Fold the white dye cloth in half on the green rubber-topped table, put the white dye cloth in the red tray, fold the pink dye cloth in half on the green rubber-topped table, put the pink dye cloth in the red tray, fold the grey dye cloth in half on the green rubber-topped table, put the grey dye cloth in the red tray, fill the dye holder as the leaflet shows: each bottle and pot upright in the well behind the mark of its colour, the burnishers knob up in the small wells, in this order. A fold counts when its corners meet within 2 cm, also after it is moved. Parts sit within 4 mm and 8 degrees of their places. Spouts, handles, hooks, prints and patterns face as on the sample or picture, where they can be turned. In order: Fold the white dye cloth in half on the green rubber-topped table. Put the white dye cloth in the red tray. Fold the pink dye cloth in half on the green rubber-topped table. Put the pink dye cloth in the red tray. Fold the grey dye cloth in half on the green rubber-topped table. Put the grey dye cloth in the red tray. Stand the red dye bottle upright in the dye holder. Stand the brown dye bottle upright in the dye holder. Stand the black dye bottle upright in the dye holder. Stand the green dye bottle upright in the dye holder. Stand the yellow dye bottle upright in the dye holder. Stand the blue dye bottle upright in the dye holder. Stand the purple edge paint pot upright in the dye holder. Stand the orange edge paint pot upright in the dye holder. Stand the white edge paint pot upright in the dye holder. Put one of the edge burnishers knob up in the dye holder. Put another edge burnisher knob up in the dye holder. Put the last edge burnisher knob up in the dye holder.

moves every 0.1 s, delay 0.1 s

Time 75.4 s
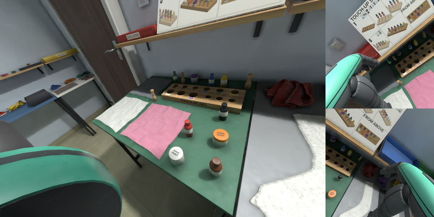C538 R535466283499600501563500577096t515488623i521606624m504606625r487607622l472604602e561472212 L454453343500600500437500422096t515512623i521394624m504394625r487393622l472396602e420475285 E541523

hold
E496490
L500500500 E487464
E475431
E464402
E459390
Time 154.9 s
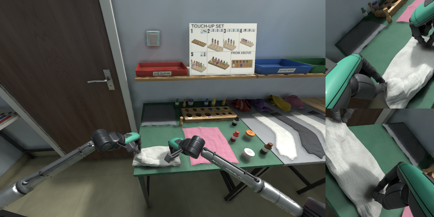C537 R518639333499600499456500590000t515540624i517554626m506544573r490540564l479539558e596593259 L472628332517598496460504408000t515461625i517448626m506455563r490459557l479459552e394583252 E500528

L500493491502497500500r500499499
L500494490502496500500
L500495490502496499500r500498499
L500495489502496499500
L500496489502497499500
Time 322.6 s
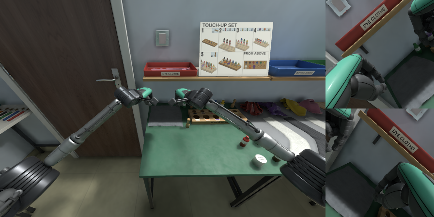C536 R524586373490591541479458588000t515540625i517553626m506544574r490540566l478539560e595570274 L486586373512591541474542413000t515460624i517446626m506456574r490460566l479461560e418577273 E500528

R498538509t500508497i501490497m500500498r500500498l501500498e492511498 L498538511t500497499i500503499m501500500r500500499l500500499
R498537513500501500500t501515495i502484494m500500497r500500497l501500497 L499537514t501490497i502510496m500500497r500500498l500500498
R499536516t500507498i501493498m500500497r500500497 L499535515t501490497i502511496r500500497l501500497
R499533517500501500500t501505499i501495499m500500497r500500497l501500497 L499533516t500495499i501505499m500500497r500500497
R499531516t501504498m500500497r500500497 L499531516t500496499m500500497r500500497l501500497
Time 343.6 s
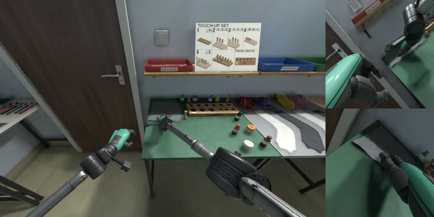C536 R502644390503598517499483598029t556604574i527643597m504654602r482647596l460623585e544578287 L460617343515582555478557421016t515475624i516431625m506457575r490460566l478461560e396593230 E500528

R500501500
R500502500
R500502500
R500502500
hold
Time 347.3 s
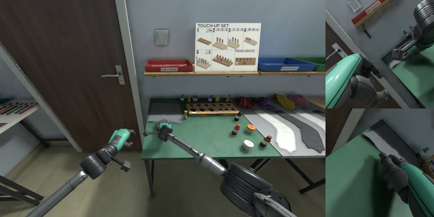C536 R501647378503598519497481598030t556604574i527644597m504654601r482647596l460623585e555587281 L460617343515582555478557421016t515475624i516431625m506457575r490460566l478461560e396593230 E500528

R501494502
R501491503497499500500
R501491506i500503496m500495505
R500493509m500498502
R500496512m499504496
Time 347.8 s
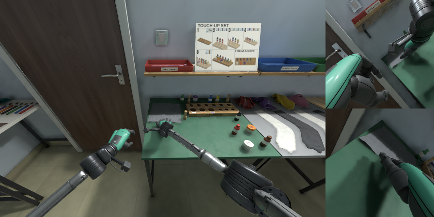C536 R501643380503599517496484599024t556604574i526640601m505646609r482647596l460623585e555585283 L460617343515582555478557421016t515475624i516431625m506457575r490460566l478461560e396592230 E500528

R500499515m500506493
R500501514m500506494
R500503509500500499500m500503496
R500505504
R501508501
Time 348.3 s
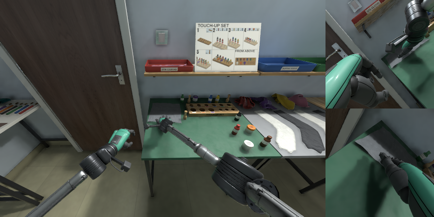C536 R501644385503599516496484599028t556604574i526640601m505653603r482647596l460623585e549581285 L460617343515582555478557421016t515475624i516431625m506457575r490460566l478461560e396593229 E500528

R500507500
hold
Ri501500500
Ri501500499
Ri501500498
R500502500i501501497
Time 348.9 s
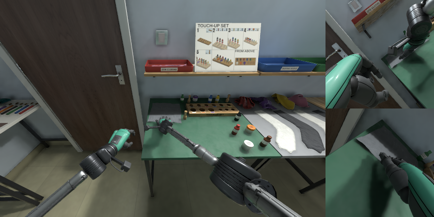C536 R501646386503598517496483598028t556604574i526641600m505653602r482647596l460623585e548581285 L460617343515582555478557421016t515475624i516431625m506457575r490460566l478461560e396593230 E500528

R500503500i501501497
R501503500i501501496
R501503500i501502495
R501503500i501504491
R500503500i501503495
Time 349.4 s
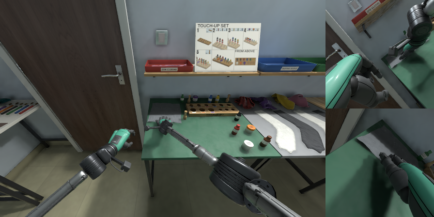C536 R501647386503598517496483598030t556604574i527644595m504654600r482647596l460623585e548581285 L460617343515582555478557421016t515475624i516431625m506457575r490460566l478461560e396593230 E500528

R500503500i500499502m500499502
R501503500i500498504m500498503
R501503500i499498504m500497504
R501504500i499498503m500496505
Ri499499502
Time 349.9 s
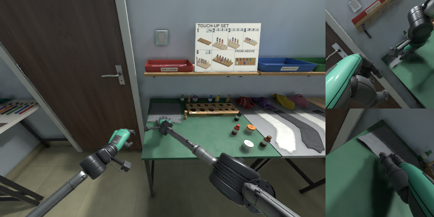C536 R501647386503598518495482598031t556604574i527644596m504656599r482647596l460623585e547582285 L460617343515582555478557421016t515475624i516431625m506457575r490460566l478461560e396593230 E500528

Ri500500501m501495506
R501504500i500500501m501495506
Rm501495507
Rm501494507
Ri500499501
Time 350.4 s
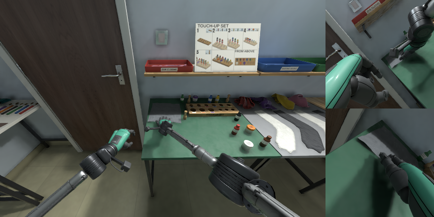C536 R501648384503598519495481598031t556604574i527644597m504655600r482647596l460623585e547582283 L460617341515582555478557421016t515475624i516431625m506457575r490460566l478461560e396593228 E500528

Ri500499501m501494507
Rm501493507
R501505499i500499501m501493508
hold
Rm501492508
hold
R501505499m502491509
hold
Rm502491510
hold
Ri499499502m502490511
hold
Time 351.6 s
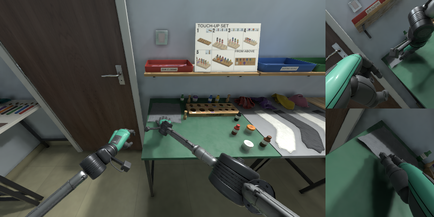C536 R501648384503598519495481598030t556604574i527644597m504655600r482647596l460623585e547582283 L460617341515582555478557421016t515475624i516431625m506457575r490460566l478461560e396593227 E500528

hold
R501506498i499500500m502489511
R501506496i500501499
R500505494i500501498
R500505493
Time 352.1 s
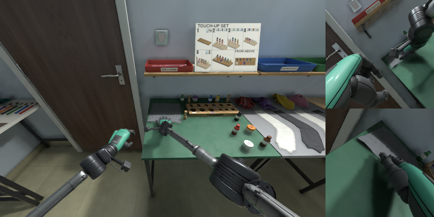C536 R501647386503598519496481598031t556604574i527644596m504655600r482647596l460623585e548582285 L460617343515582555478557421016t515475624i516431625m506457575r490460566l478461560e396593230 E500528

R500505492m502488512
R500505492
R500506492i500500498m502487513
R500506493i501500497
R501506493i501501497m502487513
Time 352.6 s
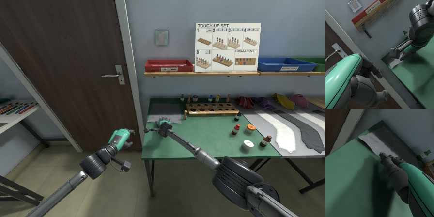C536 R501647383503598519496481598031t556604574i526644596m504655600r482647596l460623585e550584284 L460617343515582555478557421016t515475624i516431625m506457575r490460566l478461560e396593230 E500528

R501506492i501502496
R500505492i500500501m502486514
R500505492i500498503m501485515
R500506492i500498503
R500506492m501484515
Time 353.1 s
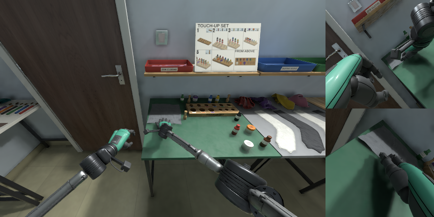C536 R500647381503598519496481598030t556604574i527644596m505655600r482647596l460623585e552586282 L460617343515582555478557421016t515475624i516431625m506457575r490460566l478461560e396593230 E500528

R500506492
R500506493
R501506494m502484515
R501506495m502483516
hold
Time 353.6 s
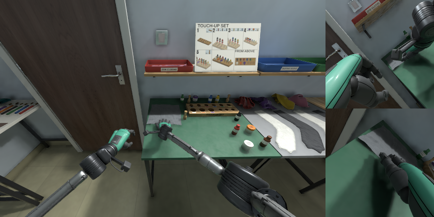C536 R500647379503598519495481598030t556604574i527644596m505655600r482647596l460623585e553587281 L460617343515582555478557421016t515475624i516431625m506457575r490460566l478461560e396593230 E500528

hold
R500506495m501482516
R500506492
R501506490m501482517
R501506490m501482516
R501506490m501482516
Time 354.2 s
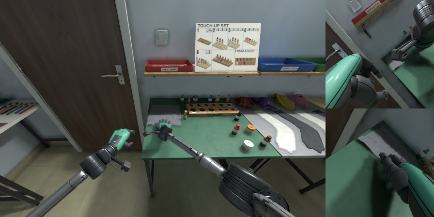C536 R500647378503598519496481598030t556604574i527644596m504654601r482647596l460623585e555588280 L460617343515582555478557421016t515475624i516431625m506457575r490460566l478461560e396593230 E500528

R501506490496500500500
R501507490m501482516
R501506490
R501506489497499500500
R501506490
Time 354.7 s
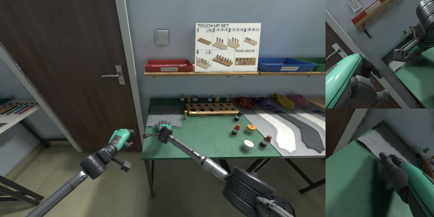C536 R500647374503598519495481598030t556604574i527644596m504653602r482647596l460623585e557590279 L460617343515582555478557421016t515475624i516431625m506457575r490460566l478461560e396593230 E500528

R501506490m501482516
R500506490496500500500
R500506490
R501506490
R501507490
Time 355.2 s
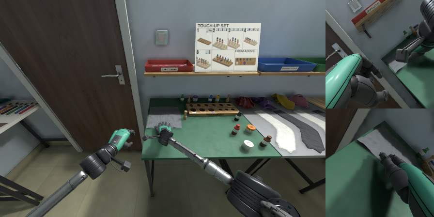C536 R500647371502598519494481598029t556604574i527644596m504653602r482647596l460623585e560591277 L460617343515582555478557421016t515475624i516431625m506457575r490460566l478461560e396593230 E500528

R501506490
R501506490m501483516
R501506490496499500500
R501506490m501483515
R501506490m502484515
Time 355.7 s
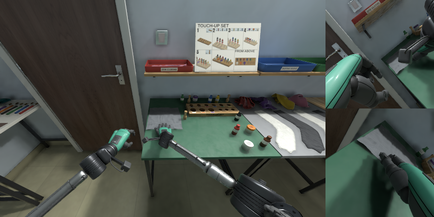C536 R500647367502598519494481598029t556604574i527644596m504653602r482647596l460623585e562593275 L460617343515582555478557421016t515475624i516431625m506457575r490460566l478461560e396593230 E500528

R500506490
R500506489
R500506489m502485514
R500506490497499499500
R501506490
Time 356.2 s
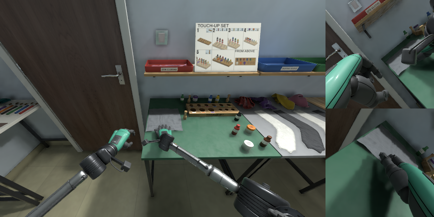C536 R500647364502598519493481598029t556604574i527644596m504653602r482647596l460623585e564594273 L460617343515582555478557421016t515475624i516431625m506457575r490460566l478461560e396593230 E500528

R501506490m502485513
R500506490
R500506490m501485513
R500506490497499500500m501484513
R500506490
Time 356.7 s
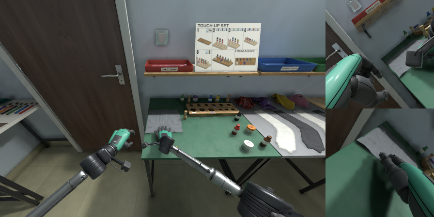C536 R500647360502598519493481598029t556604574i527644596m505653602r482647596l460623585e565595271 L460617343515582555478557421016t515475624i516431625m506457575r490460566l478461560e396593230 E500528

R500505490m501485514
R501506490
R501506490
R500506490
R500505490
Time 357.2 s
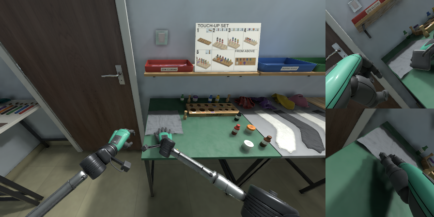C536 R500647357502598519492481598029t556604574i527644596m505653602r482647596l460623585e567596269 L460617343515582555478557421016t515475624i516431625m506457575r490460566l478461560e396593230 E500528

R500505490496499500500
R500506491
hold
hold
Rm502485514
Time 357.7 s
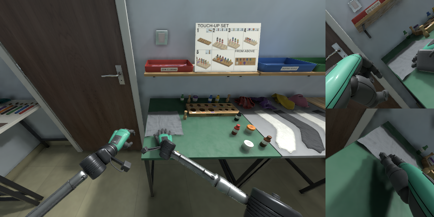C536 R500647354502598519491481598029t556604574i527644596m504653602r482647596l460623585e569597268 L460617343515582555478557421016t515475624i516431625m506457575r490460566l478461560e396593230 E500528

hold
R501506494
R501506492
R501506490
R500506489
R500506488
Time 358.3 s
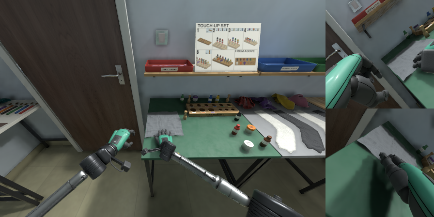C536 R500647352502598519491481598030t556604574i527644596m505654602r482647596l460623585e569597267 L460617343515582555478557421016t515475624i516431625m506457575r490460566l478461560e396593230 E500528

R501505488497501499500
R501506489
R501506489
R501506489
R501506489m500485514
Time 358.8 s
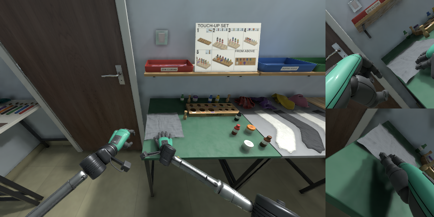C536 R500647348502598519492481598030t556604574i527644596m505654602r482647596l460623585e571599264 L460617343516582555478557421016t515475624i516431625m506457575r490460566l478461560e396593230 E500528

R501506489
R501506488
R501505488
R501506489
R501506489497501500500
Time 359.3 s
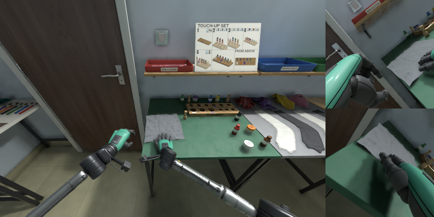C536 R500647344502598519491481598030t556604574i527644596m504654602r482647596l460623585e572600262 L460617343515582555478557421016t515475624i516431625m506457575r490460566l478461560e396593230 E500528

R501506489
R502505488
R502505488m500484514
R501506489
R501506489
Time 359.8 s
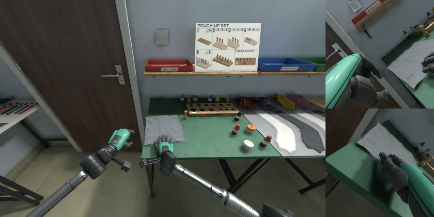C536 R501647340502598519492481598029t556604574i527644596m505653602r482647596l460623585e574601259 L460617343515582555478557421016t515475624i516431625m506457575r490460566l478461560e396593230 E500528

R501506489
R501506488496501500500m500485514
R501506488
R501505489
R501505489
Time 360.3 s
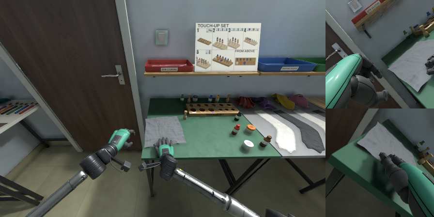C536 R501647336502598519493481598030t556604574i527644596m504653602r482647596l460623585e575601257 L460617343515582555478557421016t515475624i516431625m506457575r490460566l478461560e396593230 E500528

R501506489
R501506488
R501506488497501499500
R501506488
R501505489
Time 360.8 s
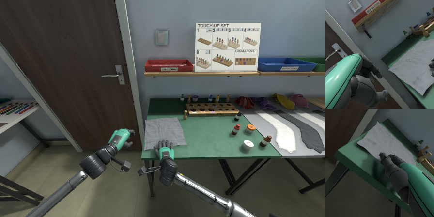C536 R501647331503598519493481598030t556604574i527644596m504654602r482647596l460623585e576602255 L460617343515582555478557421016t515475624i516431625m506457575r490460566l478461560e396593230 E500528

R501505489
R501505489
R501505489
R501505489
R501505488497501500500
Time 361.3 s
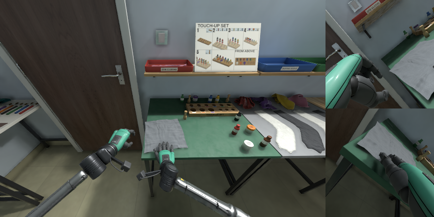C536 R501647327503598519493481598030t556604574i527644596m504653602r482647596l460623585e577603253 L460617343515582555478557421016t515475624i516431625m506457575r490460566l478461560e396593230 E500528

R501506488
R501506489
R501505489
R501505489
R501505488
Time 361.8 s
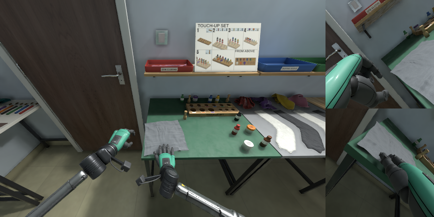C536 R501647324503598519494481598030t556604574i527644596m504653602r482647596l460623585e578603251 L460617343515582555478557421016t515475624i516431625m506457575r490460566l478461560e396593230 E500528

R501505488
R501506488
R501505489496501500500m501484515
R501505489
R501505489
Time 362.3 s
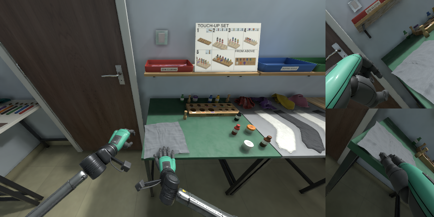C536 R502647320503598519495481598030t556604574i527644596m504654602r482647596l460623585e579604248 L460617343515582555478557421016t515475624i516431625m506457575r490460566l478461560e396593230 E500528

R501506488
R501505488
R501505488
R501505489
R501505489497501500500m500483515
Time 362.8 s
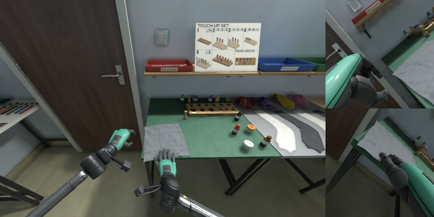C536 R502647315503598519495481598030t556604574i527644596m505654602r482647596l460623585e580604245 L460617343515582555478557421016t515475624i516431625m506457575r490460566l478461560e396593230 E500528

R501505489
R501505488
R501506488
R501505488
R501505490
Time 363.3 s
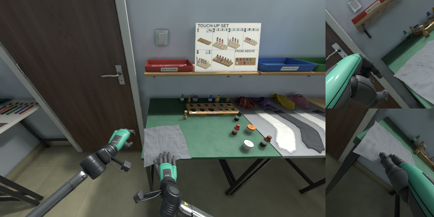C536 R502647311502598519496481598029t556604574i527644596m505653602r482647596l460623585e581604243 L460617343515582555478557421016t515475624i516431625m506457575r490460566l478461560e396593230 E500528

hold
hold
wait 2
Rm500484514 Le496496503
Le489489508
L500500500e485485512
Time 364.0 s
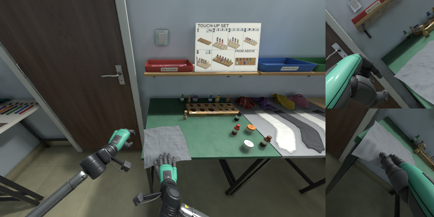C536 R502647310502598519496481598029t556604574i527644596m505653602r482647596l460623585e581604243 L460617343516582555478557421016t515475624i516431625m506457575r490460566l478461560e395592230 E500528

Le485483512
R500501497 L501502498501499500500
R500494497 L501503494502498500500e501501494
R500490497m500486513 L502505491503498499500
R501488498 L503504490504498499500
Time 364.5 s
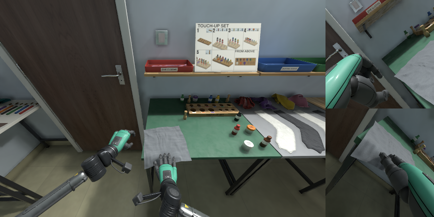C536 R499645310502598518495482598026t556604574i527644596m504647608r482647596l460623585e579604244 L457618341514581557481559421016t515475624i516431625m506457575r490460566l478461560e389588230 E500528

R503488499501499500500m500494505 L504506488505497499500
R506487501506497501500m500498502 L506506486505497499500
R511488504510496502500m500507494 L508506483505497499500
R517488506512495503500m500510492 L510505481506497499500
R523489508513495503500m500510491 L513506479506496499500e529516466
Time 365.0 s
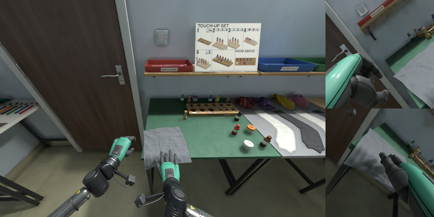C536 R501639311500597525492475596023t556604574i527644596m504641614r482647596l460623585e583602243 L460620335513576564485565425016t515475624i516431625m506457575r490460566l478461560e396594220 E500528

R527491509513495503500m500508492 L514507478506496499500e535514464
R527493509513494503500 L515508479507496499500e539512463
R525494508514494503500 L515509482507496499500e543509465
R522497505514496503500 L515510485505496499500
R518498503513497503500 L514511488504498500500
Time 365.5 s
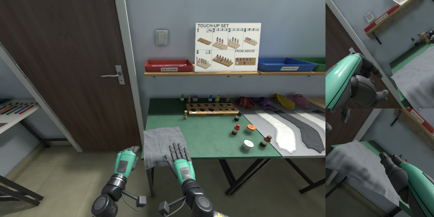C536 R518634316491586550484449585029t556604574i527644596m504653602r482647596l460623585e605591236 L471624324510567573491574433016t515475624i516431625m506457575r490460566l478461560e421601200 E500528

R514500502512497503500 L513512490503499500500
R512500502512497503500e510491495 L512512492503499500500
R511500502511498503500 L511511493502499500500
R510500501509498502500 L510510495502499500500
R507500500508498502500 L510509496502499500500
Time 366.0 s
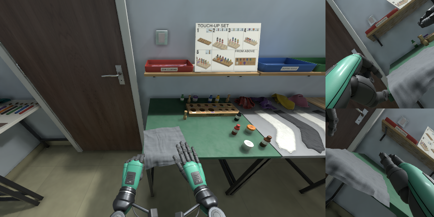C536 R525633318485574565484433572029t556604574i527644596m504653602r482647596l460623585e609587233 L477629320508564577493577437016t515475624i516431625m506457575r490460566l478461560e424602198 E500528

R506501500507499502500 L509509497502499500500
R504500500505499501500 L506506498
R502500500
hold
hold
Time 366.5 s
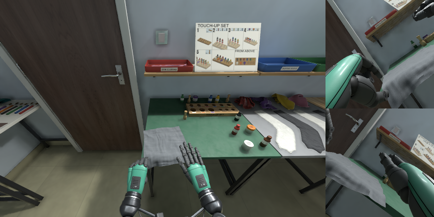C536 R527633318481567572483425565029t556604574i527644596m504653602r482647596l460623585e610586231 L480632319507562578494579439016t515475624i516431625m506457575r490460566l478461560e425603200 E500528

Rr500501499
Rt506497502i499497504m500497503
Rt520477514i495492509m499473518r500486513l500497503
Rt519448533i491478520m499420517r503440526l504470518
Rt494421545i490469522m501398480r506403501l514431510
Rt450408537i493475516m503424456r507412458l518422478
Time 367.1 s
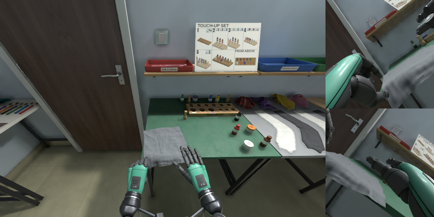C536 R527633318481567572483426565026t576559604i519624615m504576620r484588620l467591603e610586231 L480632319507562578494579439016t515475624i516431625m506457575r490460566l478461560e425603200 E500528

Rt445432520i497482509m502468459l512446460
Rt461462503m501494483l508482467
Rt482484497m500498493l504500485
Rt491495498i500497501m500499495r500500495l501501494 Lt500501500i499499500
Rt494498499 L501501500t500503500i499497500
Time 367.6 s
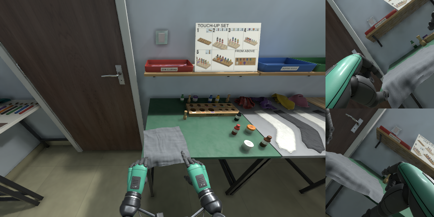C536 R527633318481567572483426565070t518489624i516606624m506543576r490540569l479539561e610586231 L480632319507562578494579439016t515475624i515431625m506457575r490460566l478461560e425603200 E500528

R500500500501500500500t497501500 L501503500t500501500i499499500
R500501501t499503501i500497501 L502504500t500504500i500496500
R500501501501499501500 L501503500501499500500t500501500i500499500
L501503500t500505500i500495500
R500501501501500500500i500497500 L502504500t500501500i500499500
